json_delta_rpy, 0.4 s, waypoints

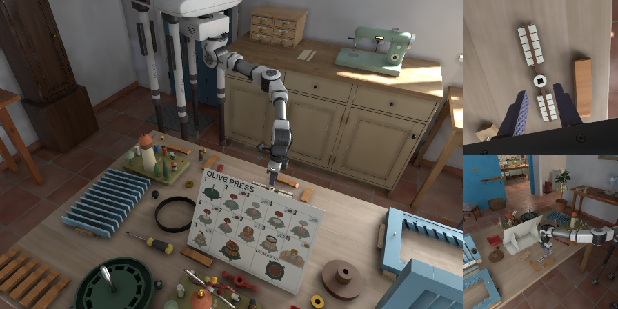R 854 -240 70, -2 -1 -100, -37 93 0, 36. Base. Camera 1358 -1027 972, -53 55 -64, 71 70 2

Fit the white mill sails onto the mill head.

{"arm": {"position": {"x": 0.7, "y": -1.3, "z": -55.0}, "rotation": {"roll": 0.0, "pitch": -1.0, "yaw": 0.3}}, "base": {"forward": -0.1, "left": 0.0, "turn_left": 0.0}}
